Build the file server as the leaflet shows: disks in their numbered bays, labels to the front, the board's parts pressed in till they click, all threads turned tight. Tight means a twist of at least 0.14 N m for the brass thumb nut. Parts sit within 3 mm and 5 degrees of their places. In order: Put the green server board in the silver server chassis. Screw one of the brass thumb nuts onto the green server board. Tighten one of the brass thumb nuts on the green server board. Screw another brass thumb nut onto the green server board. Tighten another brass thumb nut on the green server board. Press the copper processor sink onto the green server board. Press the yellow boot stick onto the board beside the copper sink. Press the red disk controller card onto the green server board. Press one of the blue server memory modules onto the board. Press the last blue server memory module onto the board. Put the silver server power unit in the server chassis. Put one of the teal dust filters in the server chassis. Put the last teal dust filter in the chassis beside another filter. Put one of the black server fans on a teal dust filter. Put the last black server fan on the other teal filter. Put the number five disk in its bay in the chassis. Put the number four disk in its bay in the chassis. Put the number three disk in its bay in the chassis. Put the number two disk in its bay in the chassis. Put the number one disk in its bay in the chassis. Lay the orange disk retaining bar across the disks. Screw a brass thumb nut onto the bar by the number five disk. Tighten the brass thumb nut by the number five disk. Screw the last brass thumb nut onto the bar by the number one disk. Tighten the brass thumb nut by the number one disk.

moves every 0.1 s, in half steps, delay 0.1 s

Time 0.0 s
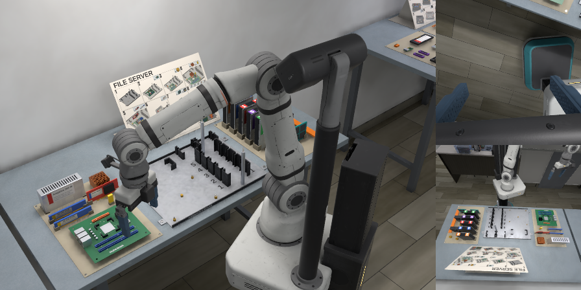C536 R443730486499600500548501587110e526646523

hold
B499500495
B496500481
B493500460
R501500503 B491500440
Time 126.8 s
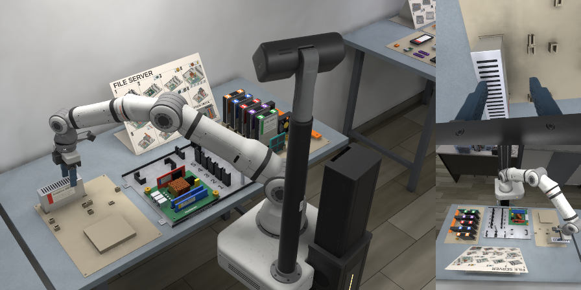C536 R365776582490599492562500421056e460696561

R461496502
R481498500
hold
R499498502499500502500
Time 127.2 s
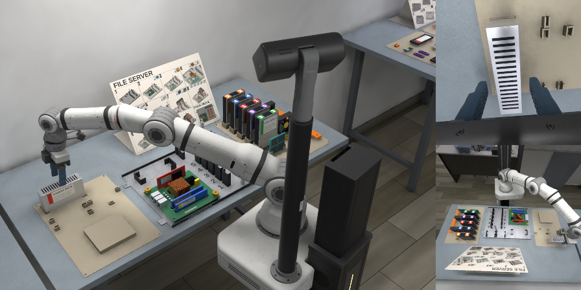C536 R357776583489599492562500421056e453709562

R500498500
hold
hold
R500520500
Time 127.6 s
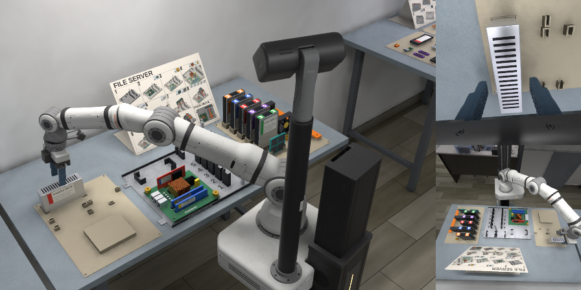C536 R357775583488599492562501421056e454709563

R500540500
R500548500
R500540500
R500524500
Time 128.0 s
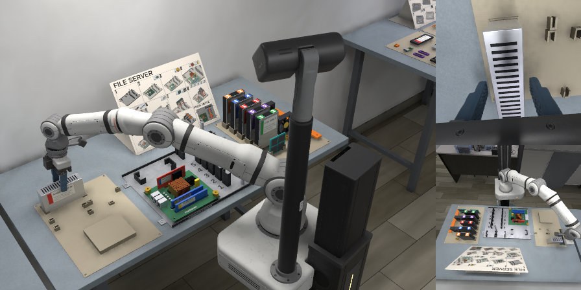C536 R357783583489599492562500421056e453711563

R500512500500500500460
R500504500500500500460
R503502499500500500460
hold
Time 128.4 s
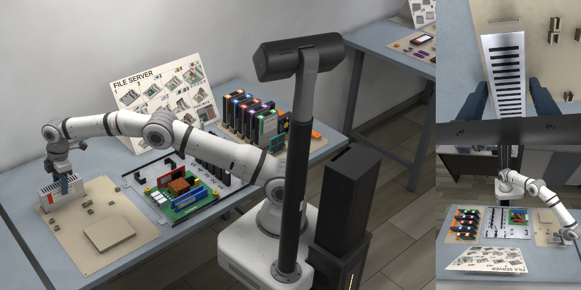C536 R357786583488599492562501421050e452712563

R500500500500500500460
R500500500500500500490
R500500500500500500490
R500500500500500500490
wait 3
R502478501
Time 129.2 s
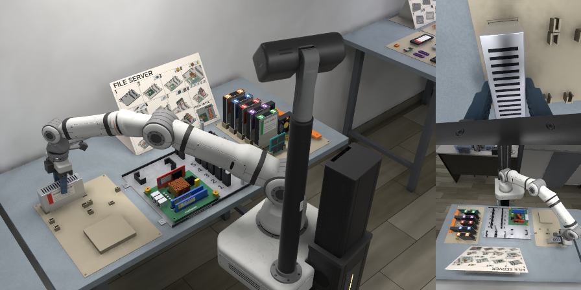C536 R357786583488599492562501421041e453712563

R511458506
R540452519
R574460536
R593474544
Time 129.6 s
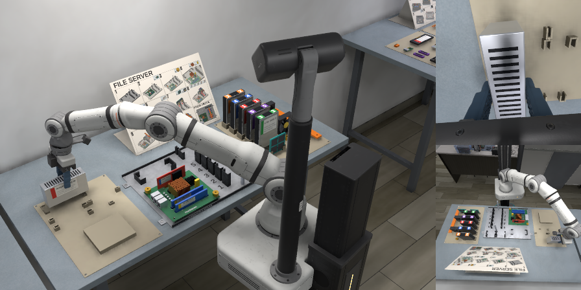C536 R363780585488599492562501421041e455705563

R597482546
R597486546
R599486546
R599486546
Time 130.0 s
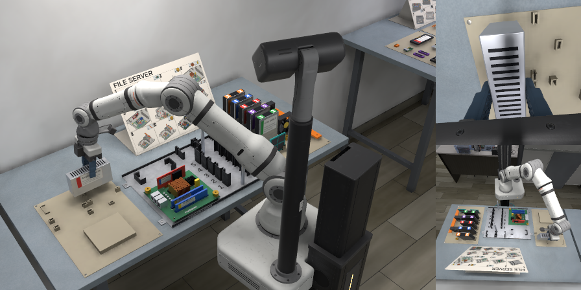C536 R384778595488599492562501421041e469685567

R597488546
R597492546
R597494546
R597494546
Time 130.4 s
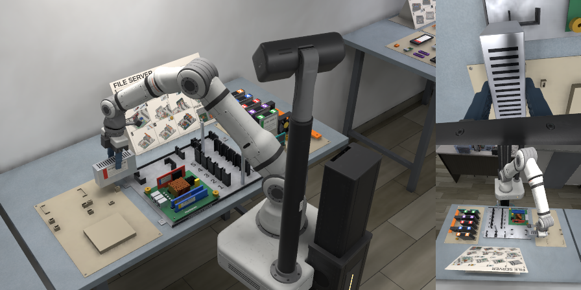C536 R405777605488599492562501421041e481673571

R596494548
R595494545
R589494543
R573496534
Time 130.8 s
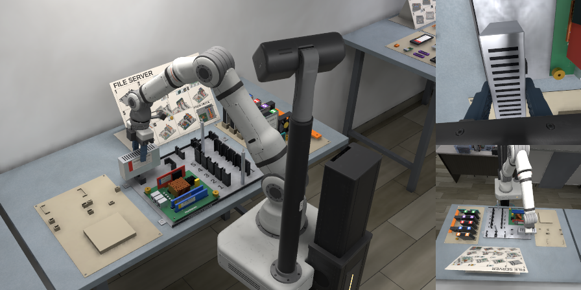C536 R425777615488599492562501421041e493666574

R553498525
R529502514
R511504506
R502500501
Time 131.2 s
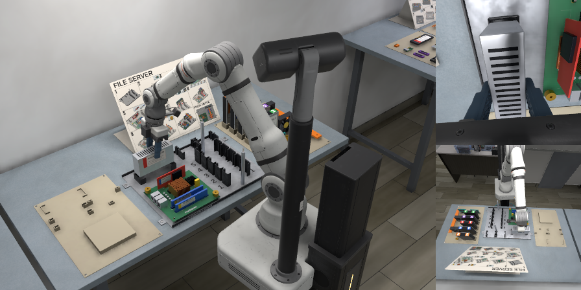C536 R435778620489599492562501421041e499663576

hold
hold
hold
R500504500
R500512500
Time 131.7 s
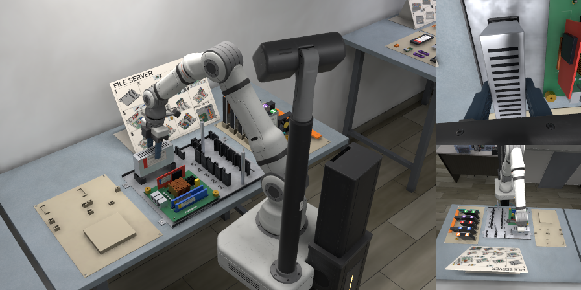C536 R435778620489599492562501421041e498663576

R500518500
R503520499
R502524501
R500520500
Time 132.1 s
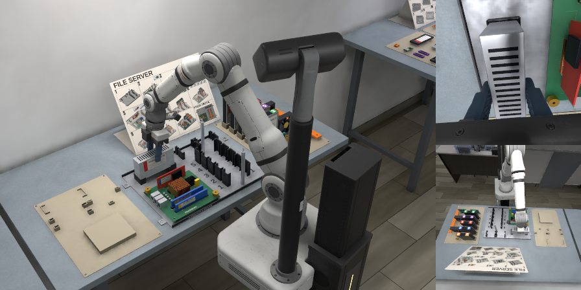C536 R435783620489599492562501421041e497665578

R501510498
hold
hold
hold
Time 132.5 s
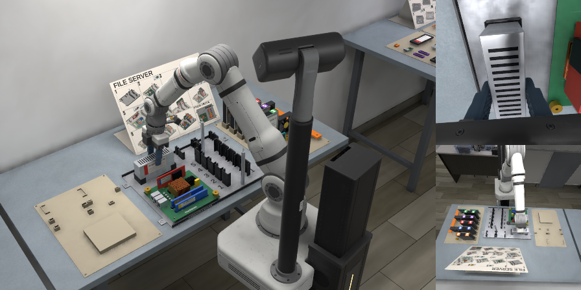C536 R435786619489599492562501421041e495666579

R500500500500500500511
hold
hold
hold
R502498501
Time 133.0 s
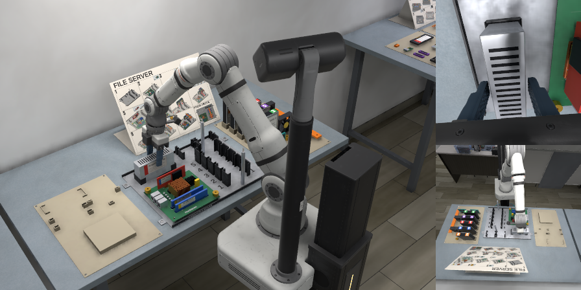C536 R435786620489599492562501421052e495666579

R502478501
R506454502
R532442506
R560446515501500498500
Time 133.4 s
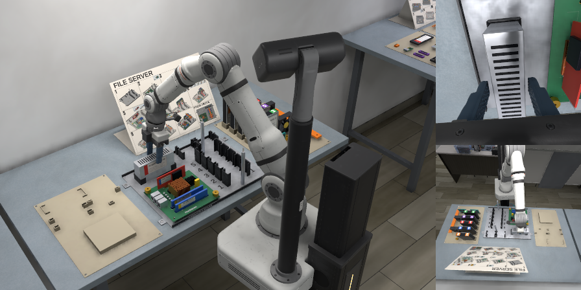C536 R435781620489599492562501421052e497664577

R587460524
R600476528503500497468
R607484528
R607484528503500497500
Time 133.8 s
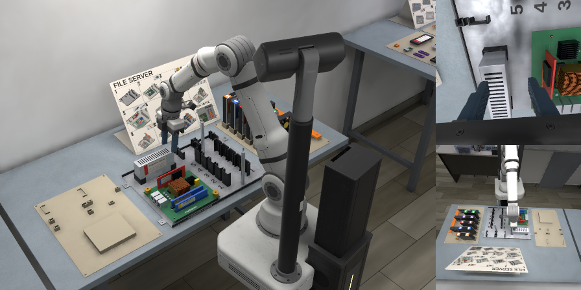C536 R452772624490599493562501421050e509657575

R606484530502500494500
R606484530502500494500
R607484528
R607484528503500497500
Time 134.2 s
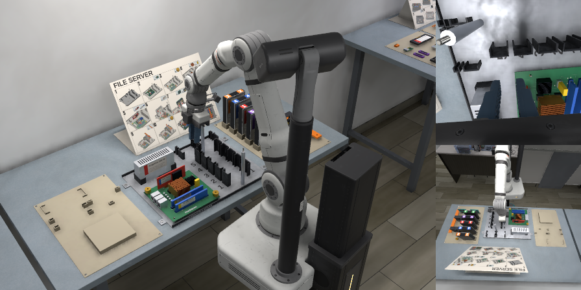C536 R475769630492600495562501421020e521653573

R606484530504500495500
R606484530
R608484530503500497500
R608484530503500497500
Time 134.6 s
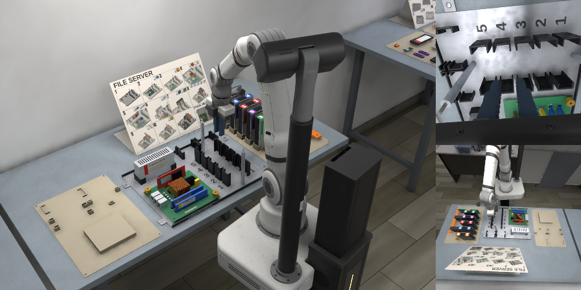C536 R498766636494600496562501421020e531650570

R606484530502500494500
R606484530502500494500
R606486530504500495500
R606488530
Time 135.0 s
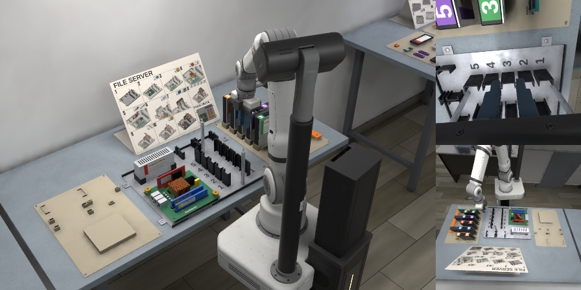C536 R522762642497600498562501421020e538649569

R606492530503500497500
R603502531501500496500
R584528525501500496500
R560554517501500496500
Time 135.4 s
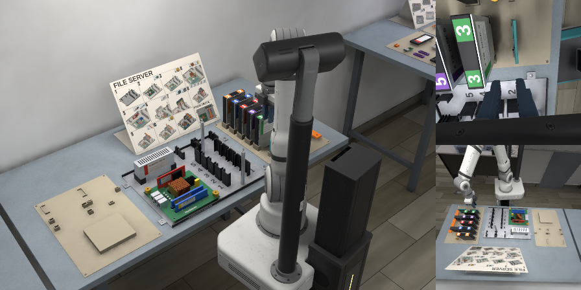C536 R545761648498600500562501421020e545649571

R530564512
R509558505
R500540500
R500522500
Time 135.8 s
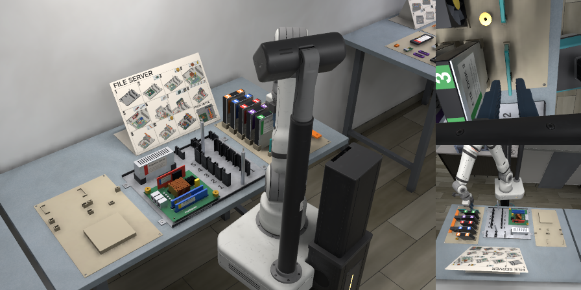C536 R553773650500600500562500421020e547653580

R500508500
hold
hold
hold
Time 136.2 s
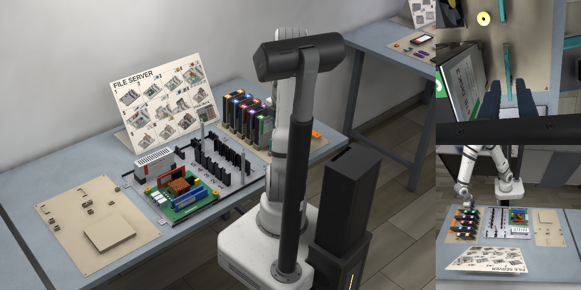C536 R553776650500600500562500421020e547654582

R500516500
R500532500
R500536500
R500528500
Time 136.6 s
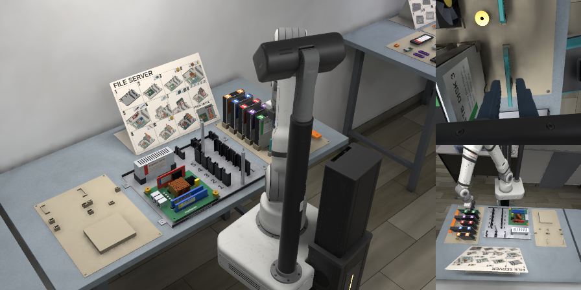C536 R553780650500600500562500421020e548655584

R501518498
R500508500500500500487
R500502500
R500502500
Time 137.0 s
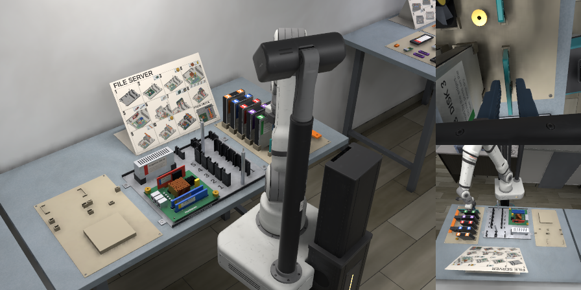C536 R553784650500600500562500421019e548656587

hold
hold
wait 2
R500478500
R497452501
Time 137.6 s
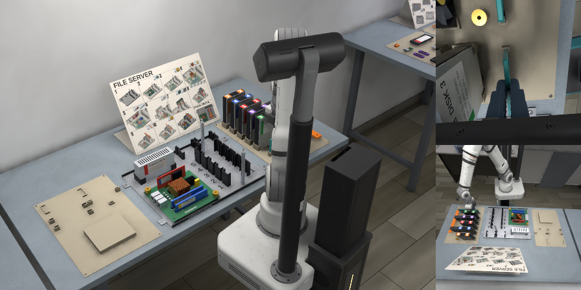C536 R553784650500600500562500421005e548656587

R487428500
R475414500
R462406500
R456404501
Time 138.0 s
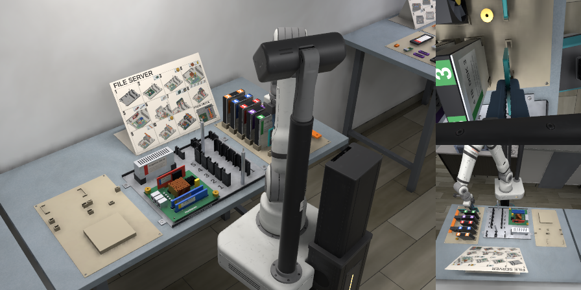C536 R550770650500600500562500421005e546652578

R449408503
R442414503
R429430505
R415448504
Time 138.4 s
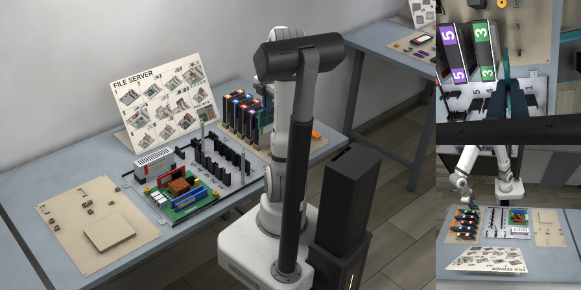C536 R539750651500600501562500421005e543648568

R402470504
R396484504
R393490506
R393490506
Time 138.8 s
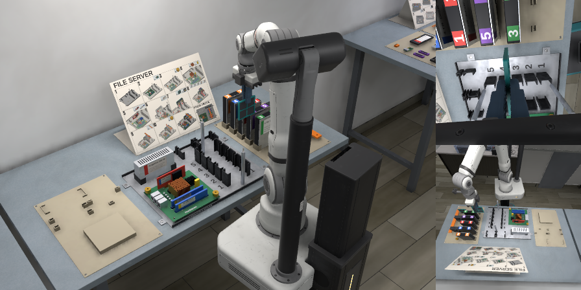C536 R519742652500600500562500421005e538648567

R396490504
R396492504
R396492504
R396500504
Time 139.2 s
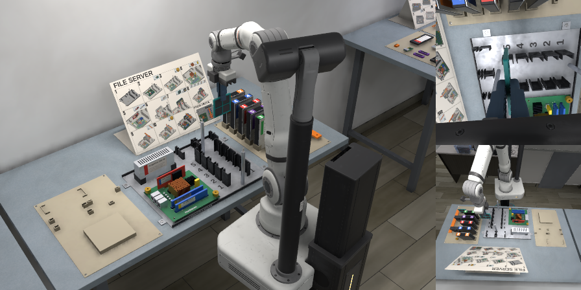C536 R496740653500600500562500421005e530650572

R408526504
R425554503
R440578504
R449590503
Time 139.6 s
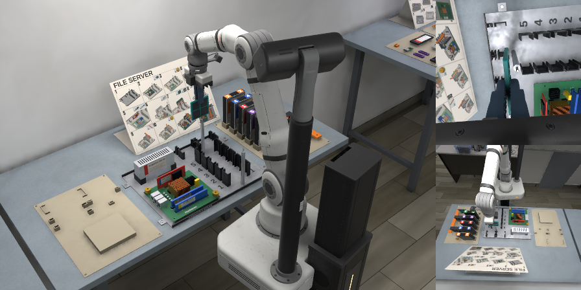C536 R476745654500600500562500421005e520655578

R455592502
R458588501
R466572500
R475554500
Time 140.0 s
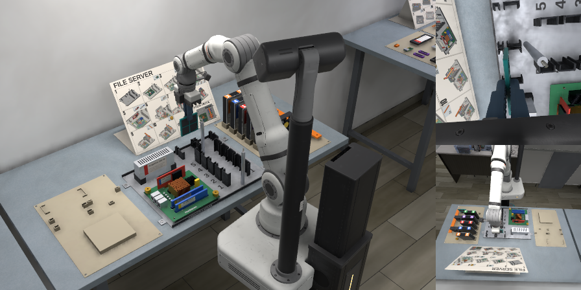C536 R466765655500600500562500421005e511662586

R485532501
R491516501
R496506499
hold
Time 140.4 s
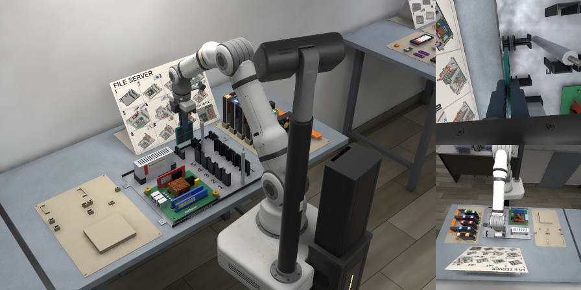C536 R462773655500600500562500421005e508666590

hold
hold
R500508500
R500520500
R500530500
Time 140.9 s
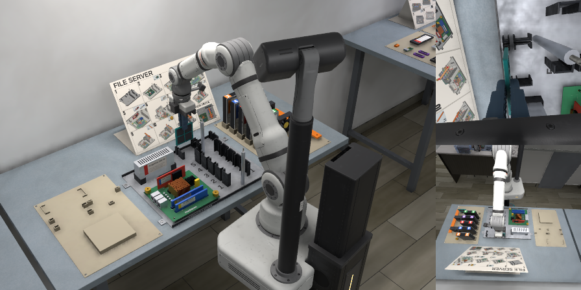C536 R461774655500600500562501421005e507666590

R501534498
R503534499
R500532500
R500520500
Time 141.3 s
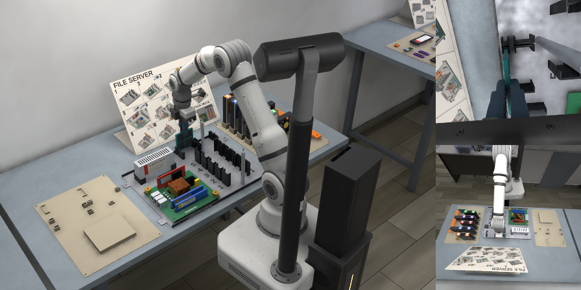C536 R461781655500600500562500421005e506669592

hold
hold
hold
R500500500500500500508
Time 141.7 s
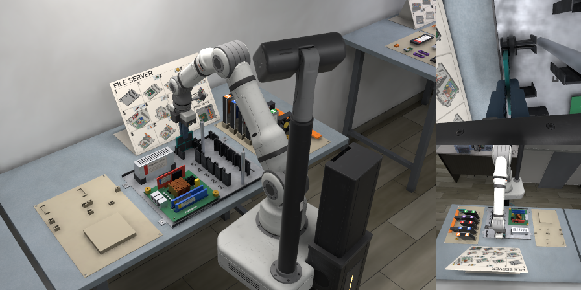C536 R461784655500600500562501421005e505670593

hold
hold
hold
R500496500
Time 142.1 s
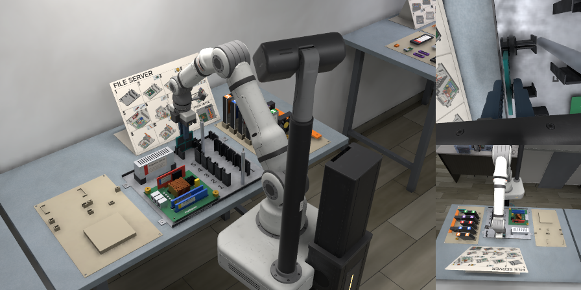C536 R461784655500600500562501421013e505670593

R502478501
R504454501
R520430502
R539416504
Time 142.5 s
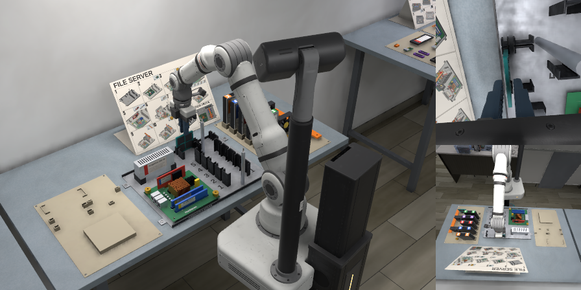C536 R462777655500600500562501421013e506668592

R553412506
R560416509500500500507
R574438511
R589464512
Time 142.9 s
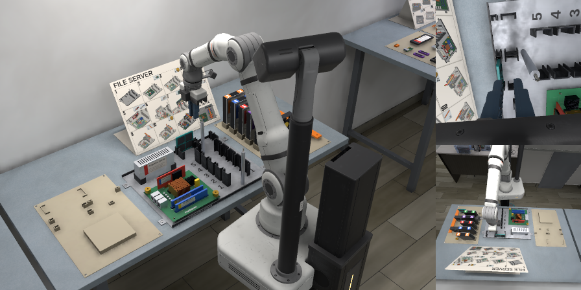C536 R474759657499600501562501421019e516660585

R599488513
R605500513
R607506513
R607506513
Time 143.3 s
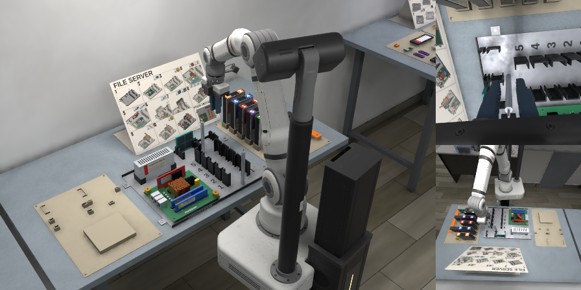C536 R496757659499600500562501421020e526656582

R605506513
R605506515
R605506513
R607506513
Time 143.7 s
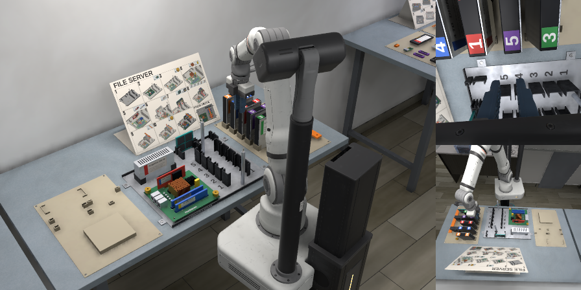C536 R519758662499600500562501421020e534654582

R607506513
R605506515
R605506515
R605508515
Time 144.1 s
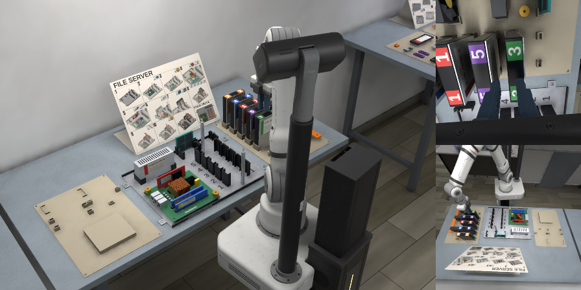C536 R542759664499600500562501421020e542654583

R605514513
R601526513
R591544512
R577558510
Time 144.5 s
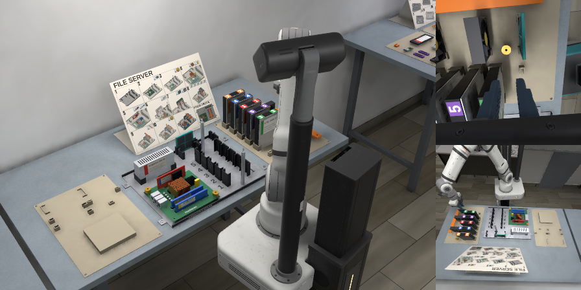C536 R564764667500600500562501421020e551656587

R558554508
R541544505
R524528504
R512514502
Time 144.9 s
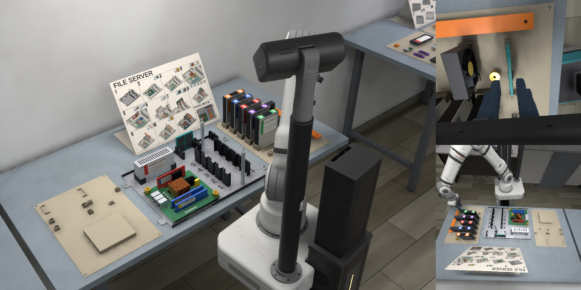C536 R575775668500600500562500421020e557661594

R506504500
hold
R500500500
hold
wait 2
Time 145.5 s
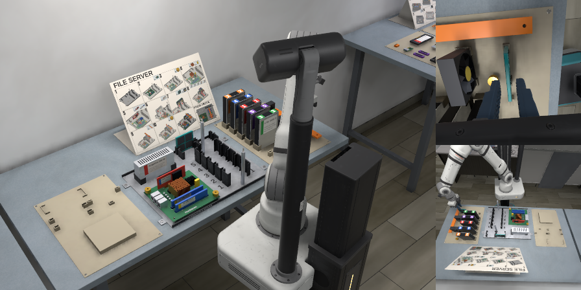C536 R577776669500600500562500421020e558662595

R500516500
R498530499
R498536499
R500530500
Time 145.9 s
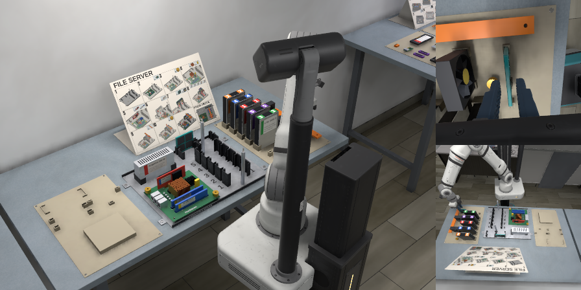C536 R576780669500600500562500421020e558663597

R501518498
R500508500500500500486
hold
R500502500
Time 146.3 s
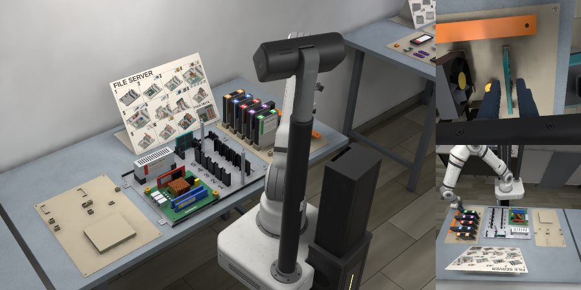C536 R576784668500600500562500421018e559665599

hold
hold
hold
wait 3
R500478500
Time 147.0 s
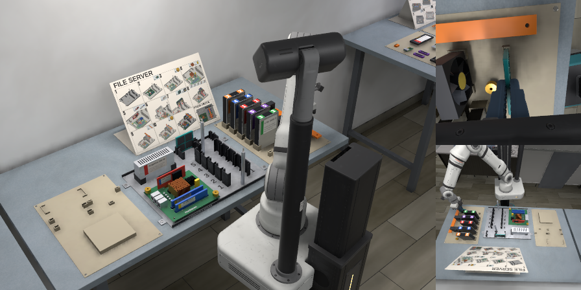C536 R576784668500600500562500421005e559665599

R498454499
R487426500
R475412500
R462404500
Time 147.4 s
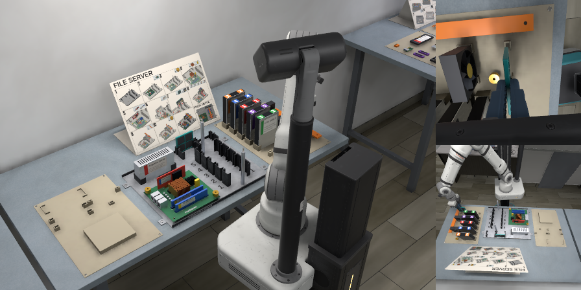C536 R575772668500600500562500421005e557662595

R454402498
R452402499
R448408500
R433434500
